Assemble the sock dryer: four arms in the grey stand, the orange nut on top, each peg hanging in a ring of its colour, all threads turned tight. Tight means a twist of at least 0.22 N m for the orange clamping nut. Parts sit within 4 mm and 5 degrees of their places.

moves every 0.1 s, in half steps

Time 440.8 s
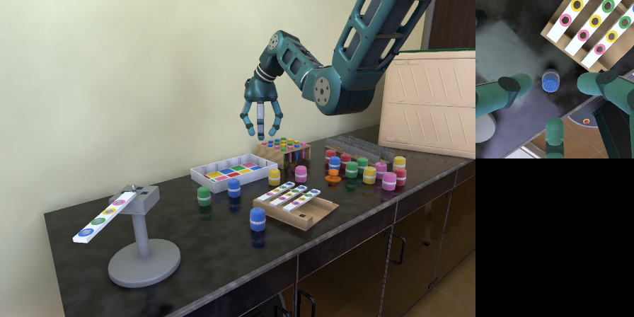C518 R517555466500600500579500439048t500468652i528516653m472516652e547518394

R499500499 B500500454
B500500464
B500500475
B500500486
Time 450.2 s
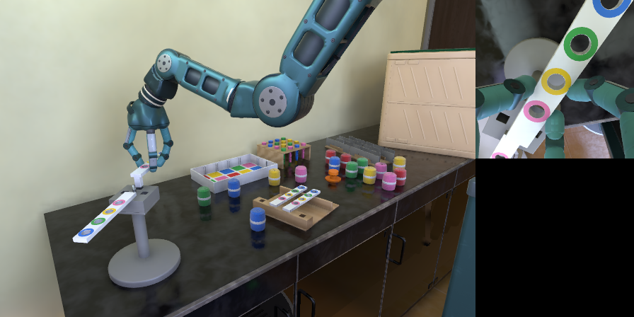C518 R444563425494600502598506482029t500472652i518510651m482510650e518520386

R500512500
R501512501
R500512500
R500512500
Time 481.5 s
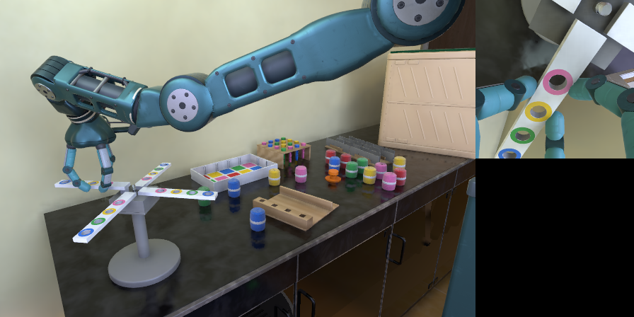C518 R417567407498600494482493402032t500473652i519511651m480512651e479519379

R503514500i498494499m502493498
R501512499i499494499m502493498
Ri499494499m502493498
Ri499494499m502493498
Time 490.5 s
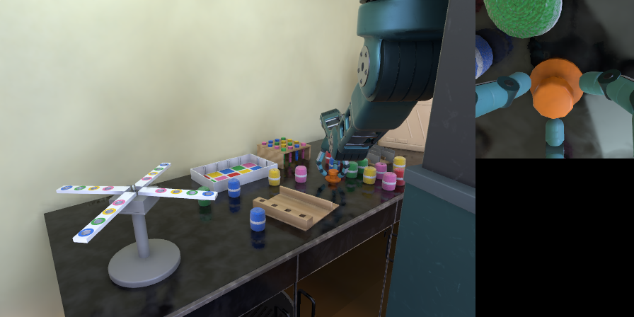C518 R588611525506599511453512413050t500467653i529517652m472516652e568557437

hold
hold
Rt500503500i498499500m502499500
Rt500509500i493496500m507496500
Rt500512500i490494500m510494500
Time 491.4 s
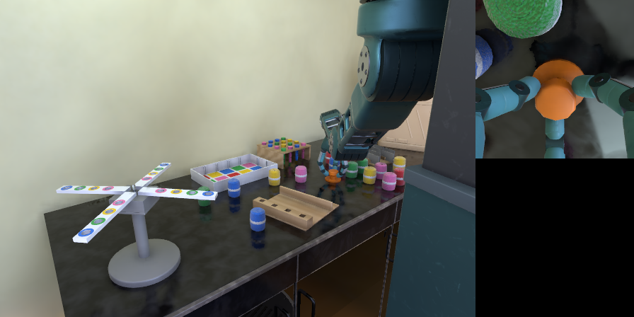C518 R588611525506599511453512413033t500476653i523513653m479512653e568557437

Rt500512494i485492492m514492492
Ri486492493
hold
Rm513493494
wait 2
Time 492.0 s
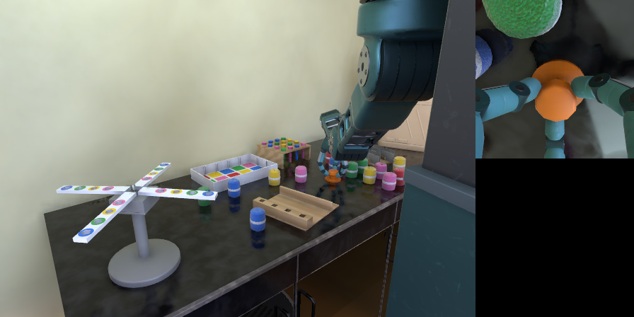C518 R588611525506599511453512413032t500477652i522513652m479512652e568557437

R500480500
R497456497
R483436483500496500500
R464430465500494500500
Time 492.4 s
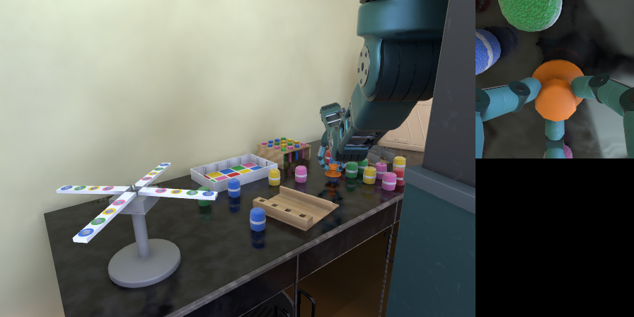C518 R587604523506599511453512412032t500477652i522513652m479512652e568558437

R442426444500490500500
R429430429497486500500
R416450417497482500500
R408474411499478501500
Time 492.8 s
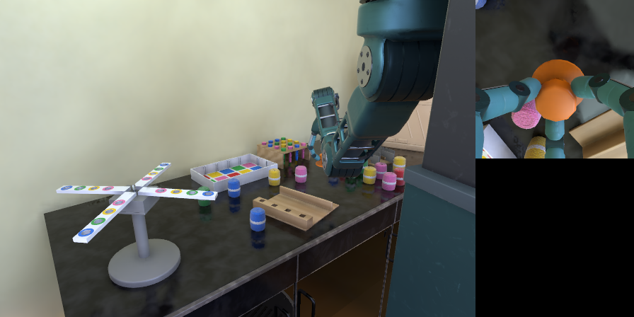C518 R572590510505599512462513408032t500477652i522513652m479512652e561567429

R405494408499476501500
R404504407497476500500
R404510407497474500500
R404510407497472500500
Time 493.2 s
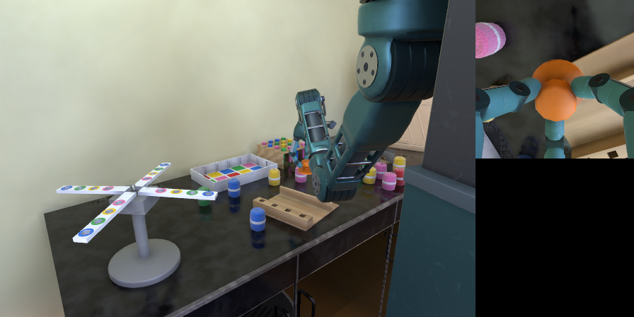C518 R552590491503599513479513403032t500477652i522513652m479512652e553577417

R405510408499470501500
R409510412499470501500
R428508428497476500500
R445506447497482500500
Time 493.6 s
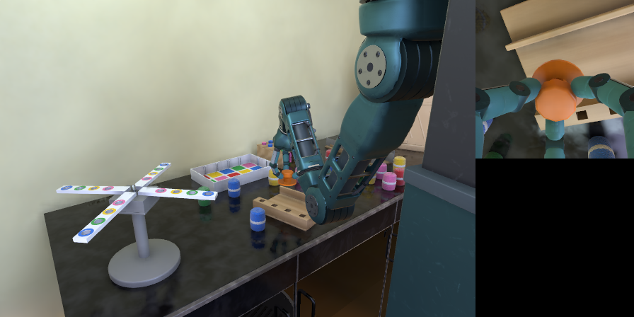C518 R534591474500599513498513401032t500477652i522513652m479512652e548583405

R471504472499490501500
R490502490
hold
hold
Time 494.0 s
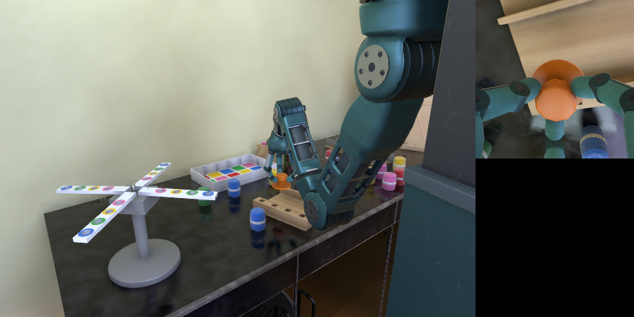C518 R530592470499599512503512401032t500477652i522513652m479512652e547584403

hold
R499496501
R500488500e499488501
R500478500e500478500
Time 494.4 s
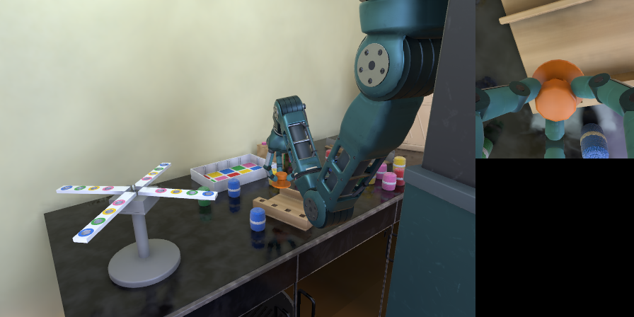C518 R530590470499599512503512401032t500477652i522513652m479512652e547584403

R500472500e501470499
R500466500e501464499
R500458500e500458500
R500450500e499454504
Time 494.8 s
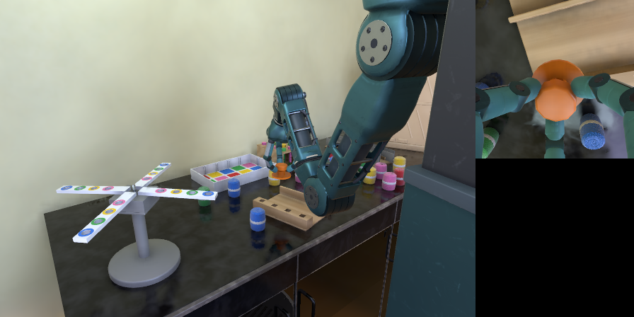C518 R530582471499599512503512401032t500477652i522513652m479512652e547576403

R500446500e497454506
R500448500e497454506
R500454500e499456501
R500458500e500458500
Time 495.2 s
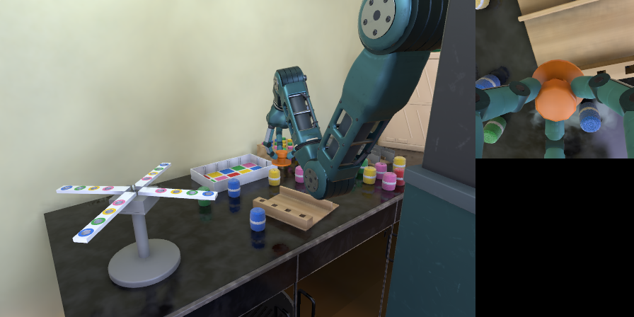C518 R530572470499599512503512401032t500477652i522513652m479512652e546566404

R500458500e500458500
R500460500e501458499
R500458500e501458499
R500456500e500456500
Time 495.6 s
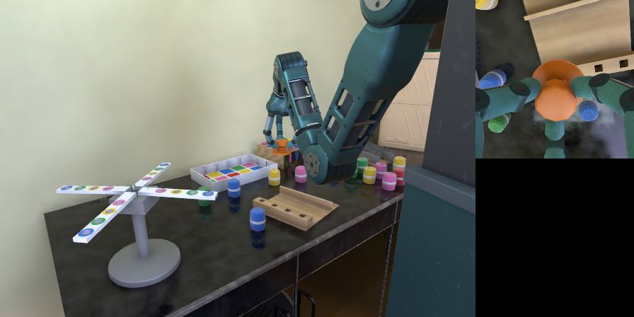C518 R530563470499599512503512401032t500477652i522513652m479512652e546557404

R500456500e500456500
R500456500e500456500
R500458500e500458500
R500458500e500458500
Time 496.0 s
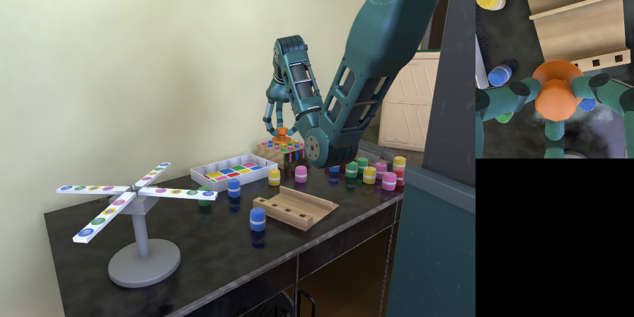C518 R530554471499599512503512401032t500477652i522513652m479512652e546548404

R500456500e500458500
R500458500e500458500
R500458500e500458500
R500458500e500458500
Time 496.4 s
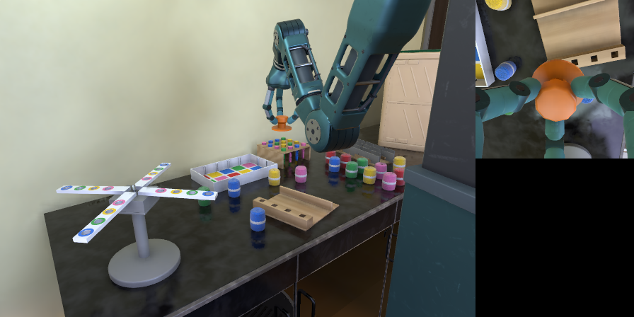C518 R530545470499599512503512401032t500477652i522513652m479512652e546539404

R500458500e500458500
R500458500e500458500
R500460500e501458499
R500456500e500456500
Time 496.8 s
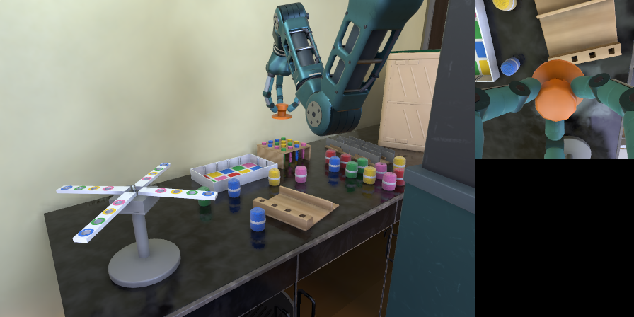C518 R530536471499599512503512401032t500477652i522513652m479512652e546531404

R500456500e500456500
R500456500t500510496m513494494e500456500
R500458500m513494494e500458500
R500458500m513494494e500458500
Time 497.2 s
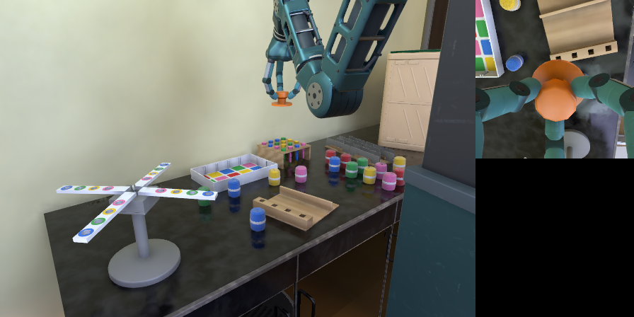C518 R530527471499599512503512401032t500477652i522513652m479512652e546521404

R500458500m514494494e500458500
R500458500m514494494e500458500
R500458500m514494494e501458499
R500462500m513494494e501458496
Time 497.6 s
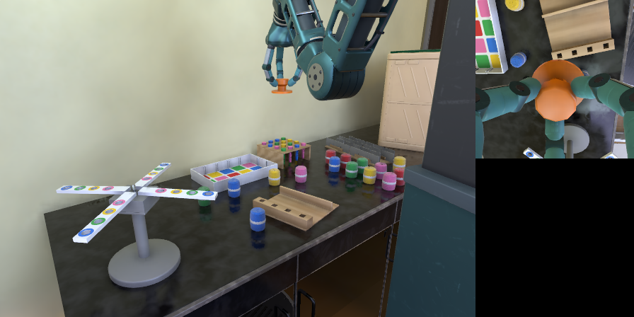C518 R530518471499599512503512401032t500477652i522513652m479512652e546512404

R501472499m514494494e503464491
R501480499m514494494e503476494
R500488500m514494494e501486499
Rm514494494
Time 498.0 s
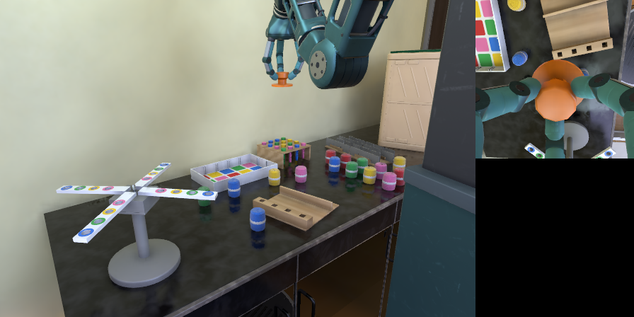C518 R530514471499599512503512401032t500477652i522513652m479512652e547507403

Rm514494494
Rm514494494
Rm514494494
Rm514494494
R496502493500496500500m514494494
R481510479500492500500m514494494
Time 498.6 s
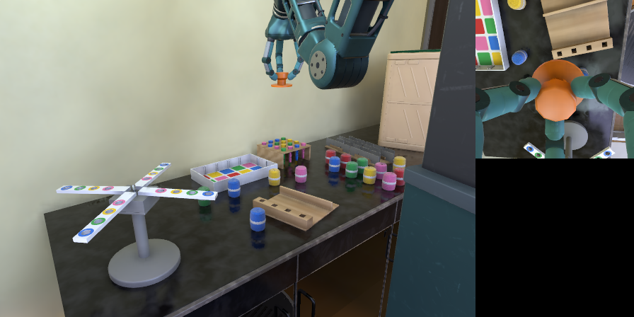C518 R529515470499599512504512401032t500477652i522513652m479512652e547507403

R461520460500486500500m514494494
R440528442500478500500m514494494
R427536426500472500500m514494494
R419540419500470500500m514494494
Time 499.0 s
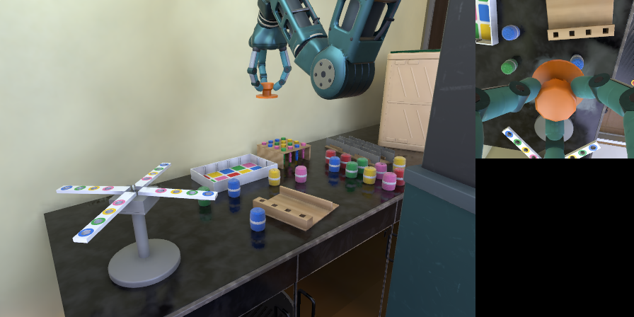C518 R516522457497599512521512403032t500477652i522513652m479512652e546510393

R419542417500468500500m514494494
R419542419500466500500m514494494
R419544419499466501500m514494494
R419544419499466501500i486491493m514494494
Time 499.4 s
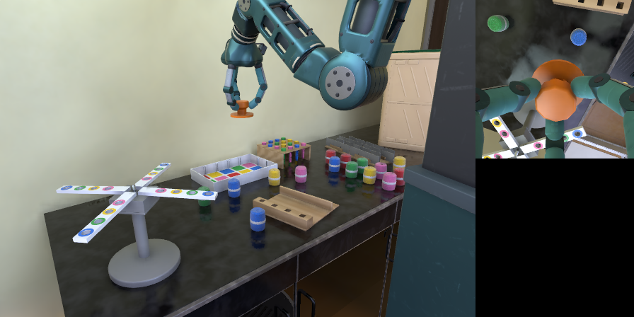C518 R498531440495599511543512411032t500477652i522513652m479512652e547513382

R419542419499464501500m514494494
R418542418499464501500m514494494
R419542419499466501500m514494494
R419542419499466501500m514494494
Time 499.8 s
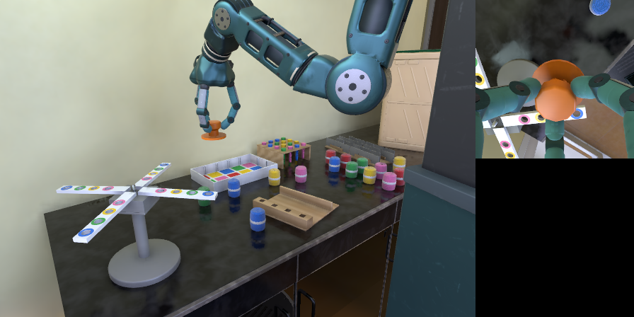C518 R480540424493599509565512425032t500477652i522513652m479512652e548514376

R422540422499468501500m514494494
R429536432500472500500m514494494
R441530443500478500500m514494494
R454522456499484501500m514494494
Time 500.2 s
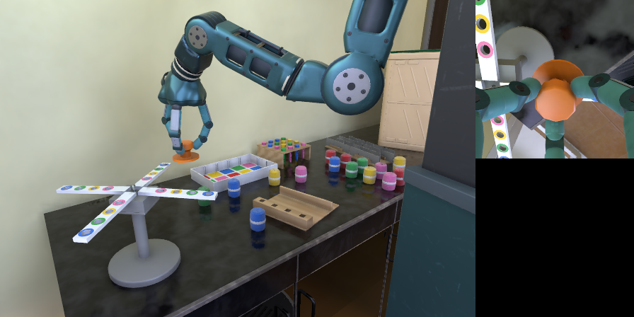C518 R466547410492599508578511438032t500477652i522513652m479512652e544514374

R468516467499488501500m514494494
R477512478499492501500m514494494
R483508483499494501500m514494494
R487506487500496503500m514494494
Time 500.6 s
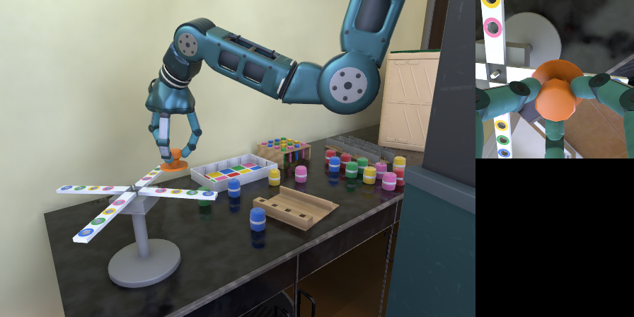C518 R461550405490599507581512443032t500477652i522513652m479512652e542513374

R491504492500496500500m514494494
R496502496500498500500m514494494
Rm514494494
Rm514494494
Rm514494494
Rm514494494
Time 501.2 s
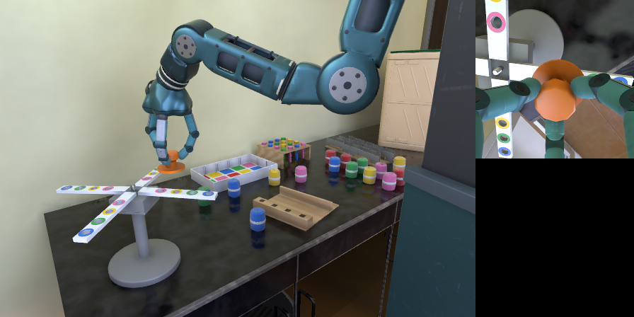C518 R460550405490599507582512444032t500477652i522513652m479512652e541513374

Rm514494494
R480502500m514494494
R455504501m514494494
R435506501m514494494
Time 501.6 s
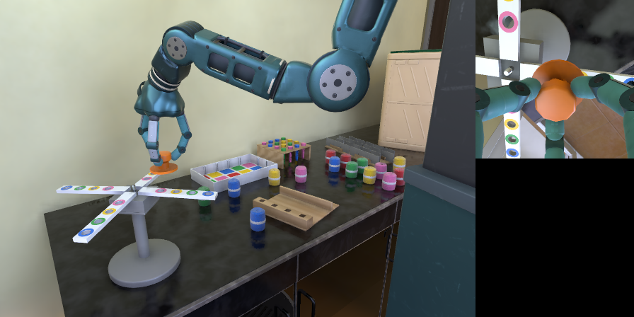C518 R454551405490599507582512444032t500477652i522513652m479512652e538512374

R428510503m514494494
R432512501499500501500m514495494
R445514500m514495494
R460516501m514495494
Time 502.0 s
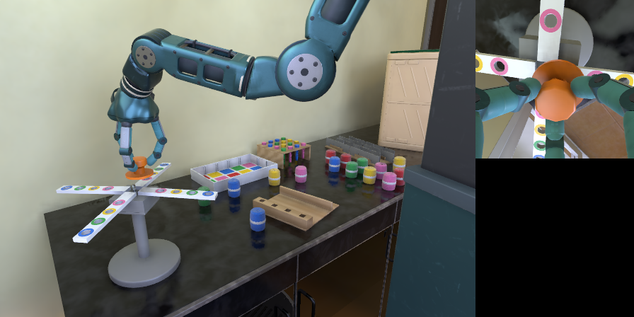C518 R441554405490599506582512444032t500477652i522513652m479512652e526508377

R472518501m514495494
R483520500m514495494
R494522500m514495494
R497518500m514495494
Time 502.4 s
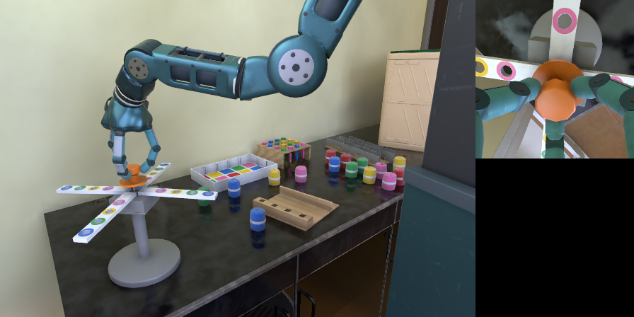C518 R438558406490599506582512444032t500477652i522513652m479512652e523506377

R500516500m514495494
R500512500m514495494
R501510501m514495494
Rm514495494
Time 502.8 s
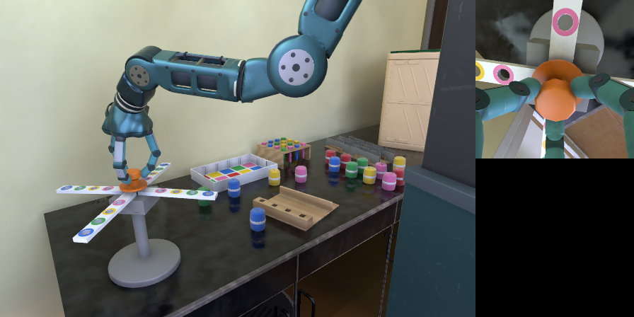C518 R438560406489599506582512444032t500477652i522513652m479512652e523506377

R501502499m514495494
Rm514495494
Rm514495494
R503498500500502500500i485491493m515494494
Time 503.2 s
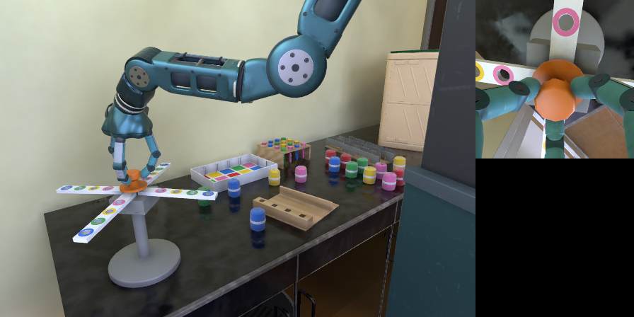C518 R438561406490599506582512443032t500477652i522513652m479512652e523506377

R503498500500514500500t500512496i484490492m516493493
R501498499500532500500t500512495m516493492
R501500499500554500500i484490491m517493492
R503500497500572500500m516493493
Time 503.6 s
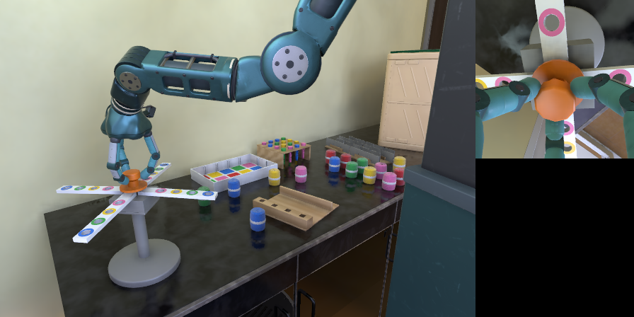C518 R438561406491599509563512423032t500477652i522512652m479512652e520505376

R503498497500582500500i484490492m516493493
R501498499500586500500i484490492m516493493
R500500497501586499500i484490492m516493493
R500498497501584499500i484490492m516493492
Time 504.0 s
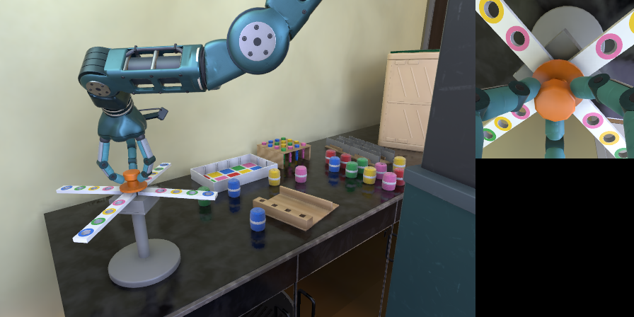C518 R438561406498599513507513401032t500477652i521512652m479512652e507497374

R501498499499570499500i484490492m516493492
R501500499499554499500t500511496i486491494m514494494
R501498499499532499500t500504499i494496498m506497498
Rt500499500i500500499m499500500
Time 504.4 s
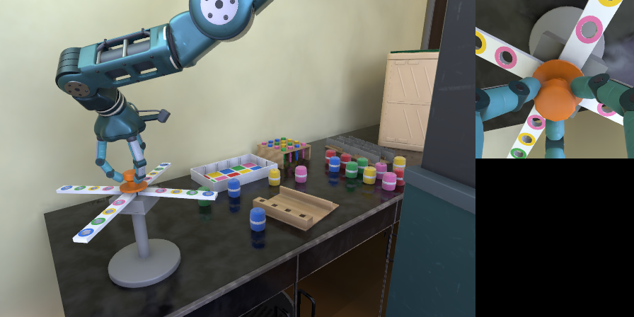C518 R438561406502599512474512404033t500476653i522513652m479512652e494484375

R503500497500502500500t500499500i501500500
Rt500498500i501501500m499501500
R501500499i502501500m499501500
Rt500496500i504502500m497502500
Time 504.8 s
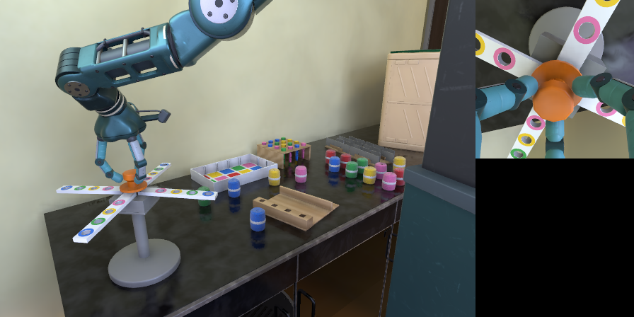C518 R438561406503599512474512404038t500473653i524514652m476514653e494484375

Rt500494499m496502499
Rt500496500m497502500
hold
Ri501500501
R500498503487490502500
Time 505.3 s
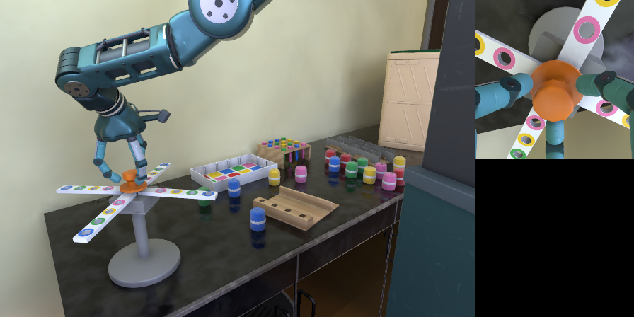C518 R438561406503599512475512404046t500468653i527515652m473516652e494484375

R501496504469476503500
R503496508452456504500
R500494511443440501500
R497496509458422498500
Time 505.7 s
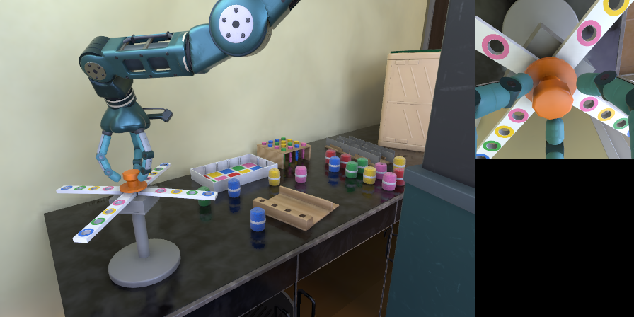C518 R438560406502598482503482402046t500469653i527516653m473516652e501490383

R494498503480410498500
R497500497497416500500
R497498497503434500500
R501500499503460500500
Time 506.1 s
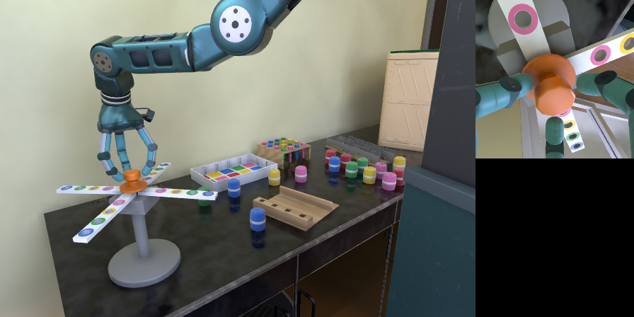C518 R437560406515597479555474421046t500469653i527516653m473516652e501490386

hold
hold
hold
R497500500
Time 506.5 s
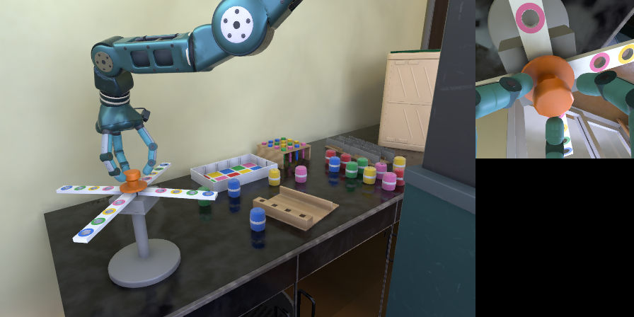C518 R438560406516597480560474425046t500469653i527516653m473516652e502490386

Rt500504500i497498500m502499500
Rt500510500i492495500m507496500
R500500500497500500500t500512500i489494500m510494500
Rt500501499i495497499m509495500
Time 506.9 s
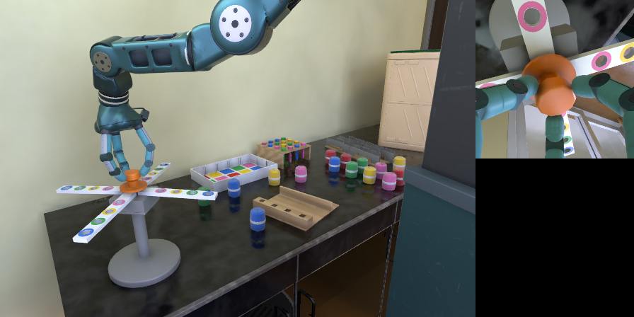C518 R437560406516597480560474425034t500475654i522513654m478513653e501489386

Ri499500499m502499500
Rt500509497i491495496m506497497
Rt500515496i485491494m511493494
Rt500514496i485491494
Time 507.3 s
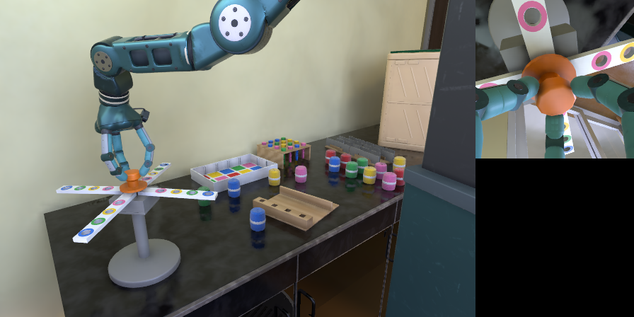C518 R437560406516596479560474425032t500475653i522513653m480512653e501489386

R503500500500504500500t500514495i485491493m512493494
R503500500500522500500t500513495
R503500500501544499500
R503500500500570497500i486491493
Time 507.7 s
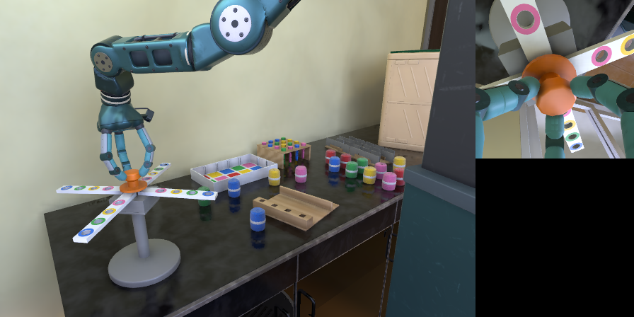C518 R437560406513597477548474416032t500476653i521512653m480512653e501489386

R506500500499588499500i485491493
R506500500500598500500i485491493
R506500497500600500500t500515495i483490492m514492493
R504500496499600499500t500516494i482489491m516491492
